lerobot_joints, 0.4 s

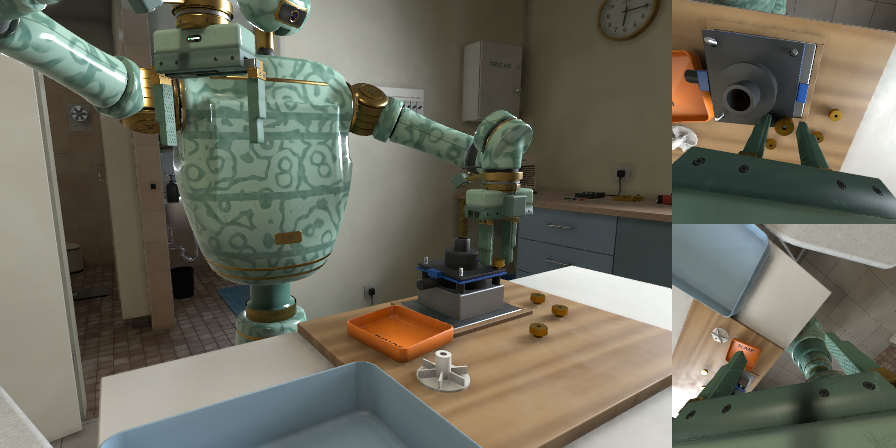R joints 116 45 -92 112 -112 119 -113, 413 -190 337, 0 0 -100, -64 -77 0, 110. L joints 53 53 -52 109 112 -124 -95, 437 288 124, 0 -1 -100, 7 100 -1, 36. Torso joints 378. Base. Camera 946 -285 309, -88 44 -17, 45 89 -2
{"right_j1.pos": 116.3, "right_j2.pos": 45.1, "right_j3.pos": -92.0, "right_j4.pos": 111.8, "right_j5.pos": -111.9, "right_j6.pos": 119.1, "right_j7.pos": -113.1, "right_grip.pos": 100, "left_j1.pos": 53.3, "left_j2.pos": 52.6, "left_j3.pos": -51.6, "left_j4.pos": 109.0, "left_j5.pos": 111.6, "left_j6.pos": -124.2, "left_j7.pos": -94.8, "left_grip.pos": 33, "t1.pos": 377.8, "forward.pos": 0.0, "left.pos": 0.0, "turn_left.pos": 0.0}

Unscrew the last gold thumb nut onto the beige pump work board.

{"right_j1.pos": 116.3, "right_j2.pos": 45.1, "right_j3.pos": -92.0, "right_j4.pos": 111.8, "right_j5.pos": -111.9, "right_j6.pos": 119.1, "right_j7.pos": -113.1, "right_grip.pos": 100, "left_j1.pos": 51.9, "left_j2.pos": 52.3, "left_j3.pos": -51.2, "left_j4.pos": 108.6, "left_j5.pos": 109.9, "left_j6.pos": -123.2, "left_j7.pos": -97.0, "left_grip.pos": 33, "t1.pos": 377.8, "forward.pos": -0.1, "left.pos": 0.0, "turn_left.pos": 0.0}
